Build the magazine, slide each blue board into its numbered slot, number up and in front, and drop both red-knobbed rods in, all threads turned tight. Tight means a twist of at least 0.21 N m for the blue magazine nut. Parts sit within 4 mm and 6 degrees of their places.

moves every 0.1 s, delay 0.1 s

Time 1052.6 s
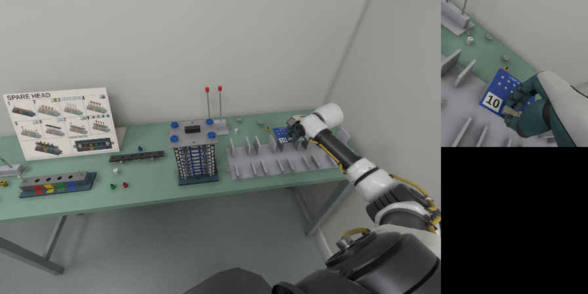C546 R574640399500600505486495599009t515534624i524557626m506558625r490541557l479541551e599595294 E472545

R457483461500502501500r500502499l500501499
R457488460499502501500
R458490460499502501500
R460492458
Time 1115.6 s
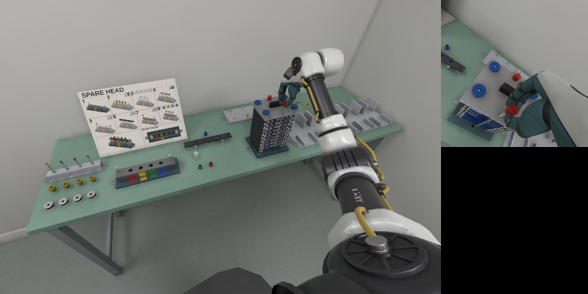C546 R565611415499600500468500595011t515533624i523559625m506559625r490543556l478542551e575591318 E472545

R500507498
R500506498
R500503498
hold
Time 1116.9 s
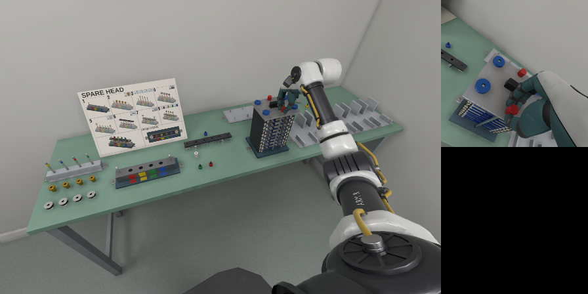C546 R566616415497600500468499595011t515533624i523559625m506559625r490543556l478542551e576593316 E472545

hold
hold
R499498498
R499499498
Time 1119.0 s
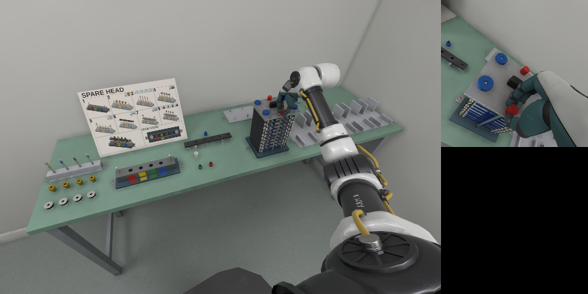C546 R566619415497600501468498595011t515533624i524559625m507559625r490543556l478542551e577594315 E472545

Rt500496500i500504500m500504500
Rt500491500i500510500m500510500r500499502l500499501
Rt500488500i500516500m500515500r500498503l501498503
Rt500491500i500516499m500514500r500498507l501497504
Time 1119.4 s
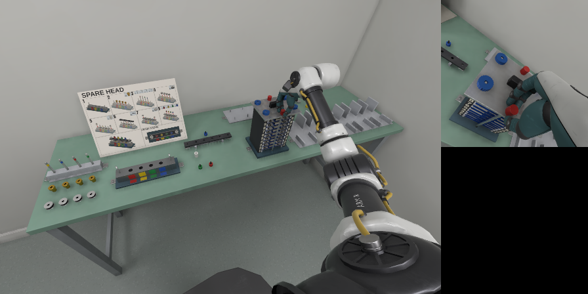C546 R566619415497600500468498595023t514527624i524565625m507566625r490543557l478541552e577594315 E472545

Ri499512499m500511500r500500504l501499505
Ri500501500r500499503l500499504
Rt501500500i500496501r500500502l500500503
R499495500m499506501r500500502
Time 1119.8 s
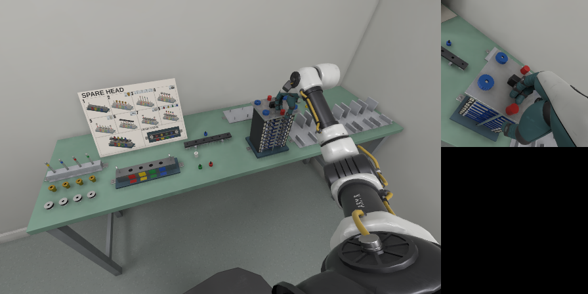C545 R566619415497600500468499595041t514520624i523577625m507575624r490541562l478539557e577594315 E472545

R498490500m499505501r500500502l501500502
R498482500r500500502
R499474500m500503501
R498471499500497499500m500499501r500499501
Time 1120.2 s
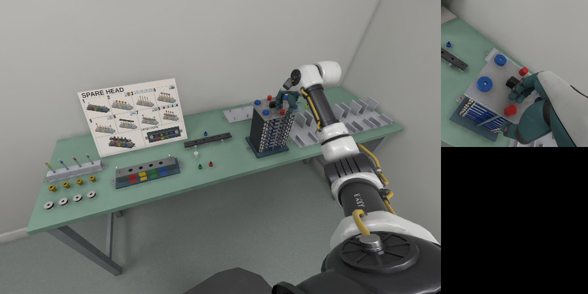C546 R566615415497600500468498595041t515520624i524573626m506579625r490541565l479539559e577592316 E472545

R497476497500492499500m501495500r500499501
R493482494500487500500
R488486490500483500500m500496500
R482487485501481499500m500498500
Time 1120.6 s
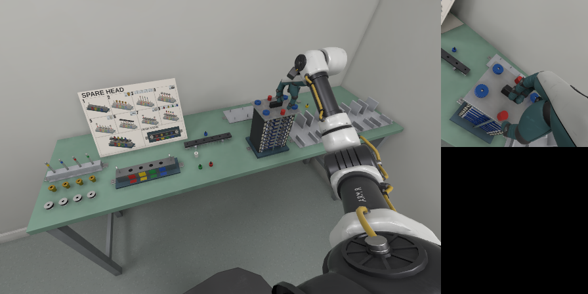C546 R564607414497600500457499590039t515520624i524573626m507575625r490540566l479539559e576589319 E472545

R474489480501480499500
R470492476500481500500
R467494474500482500500
R470496476500485500500
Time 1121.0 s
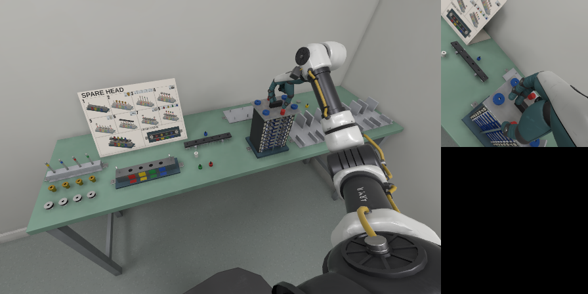C546 R554604406498600500434499576038t515520624i524573626m506573626r490540566l479539559e578590317 E472545

R478498482500490500500
R487498489500494500500
hold
hold
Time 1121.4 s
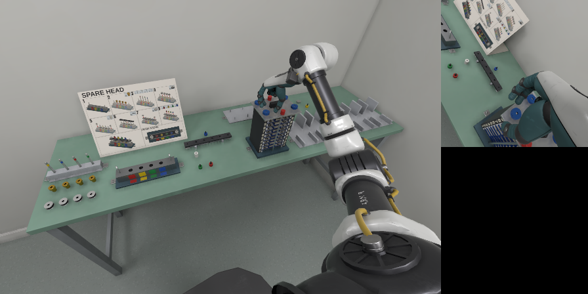C546 R546603400499600501425499566038t515520624i524573626m506573626r490540566l479539559e579591316 E472545

hold
R499498498
hold
B503493500
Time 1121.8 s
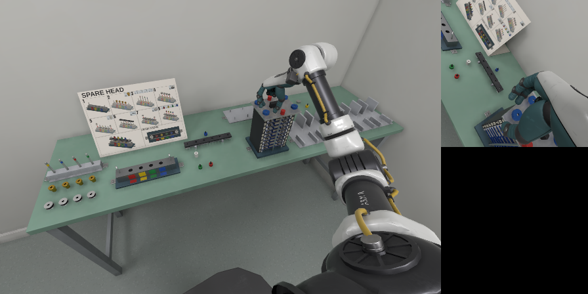C546 R546604400499600500425499566038t515520624i524573626m506573626r490540566l479539559e579591316 E472545

B508480500
B513466501
B518455502
B520449502
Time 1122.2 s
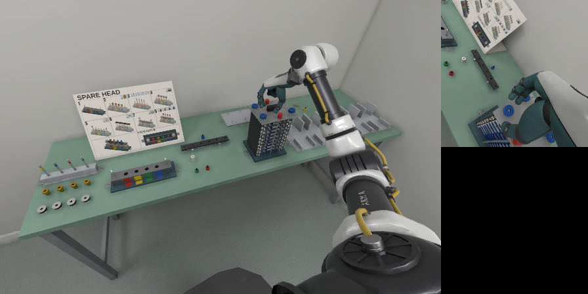C545 R547603401499600501425499566038t515520624i524573626m506573626r490540566l479539559e581591318 E472545

B521448501
B519454501
B514465501
B509477501
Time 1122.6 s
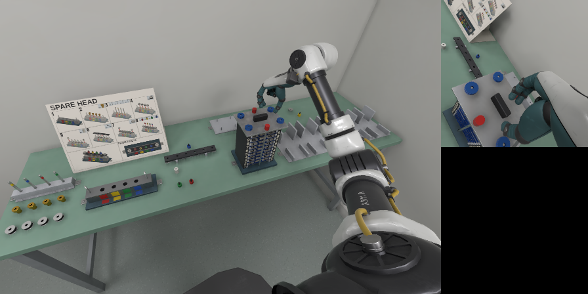C546 R545604399498600500425499566038t515520624i524573626m506573626r490540566l479539559e577591313 E472545

hold
hold
hold
hold
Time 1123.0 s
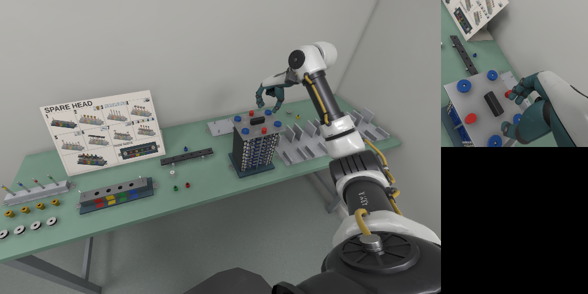C545 R546603400499600501425499566038t515520624i524573626m506573626r490540566l479539559e579591316 E472545

hold
hold
hold
hold
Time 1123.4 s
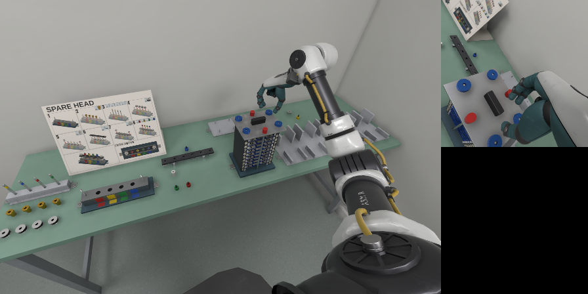C546 R546604400498600500425499566038t515520624i524573626m506573626r490540566l479539559e579591315 E472545

hold
hold
hold
R496499496500498500500
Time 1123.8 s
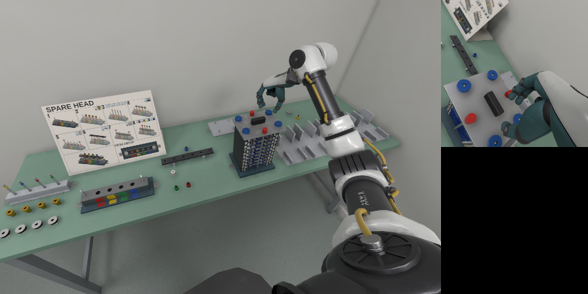C546 R546603400499600500425499566038t515520624i524573626m506573626r490540566l479539559e579591316 E472545

R490499492500496500500
R480501485500491500500
R472502479500486499500
R468503477500483499500
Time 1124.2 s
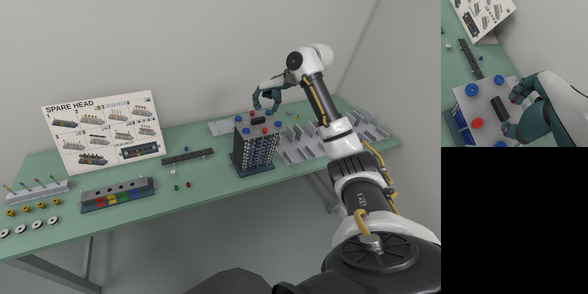C546 R539605395499600500418499557038t515520624i524573626m506573626r490540566l479539559e578593315 E472545

R469504477500481500500
R473507480500480500500
R478509483500480500500
R484510488500483500500
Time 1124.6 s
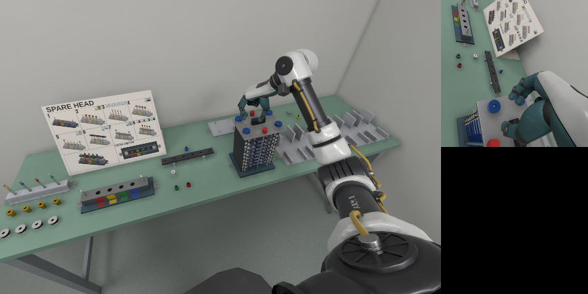C546 R529608388500600500406500534038t515520624i524573626m506573626r490540566l479539559e573597316 E472545

R489512492500485500500
R495515495500491500500
R498518497
R500517498
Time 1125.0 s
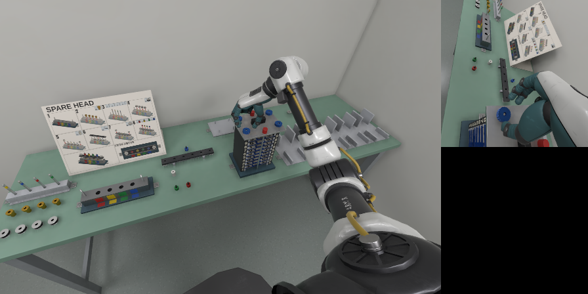C546 R526614386500600500402500520038t515520624i524573626m506573626r490540566l479539559e570600315 E472545

R500513499
hold
R499501498
hold
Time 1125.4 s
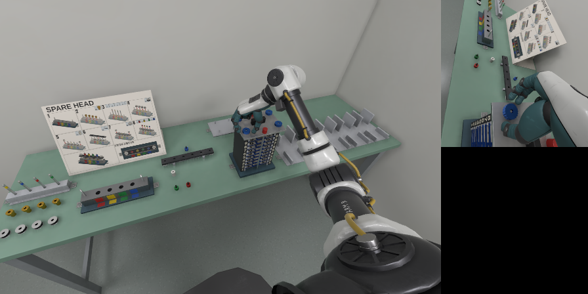C546 R526618386499600500402499520038t515520624i524573626m506573626r490540566l479539559e570601314 E472545

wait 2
R500498499t500505500i500494500m500494500
R500498499500501499500
Ri500494500m500494500
R499498499t500504500i500494500m500494500
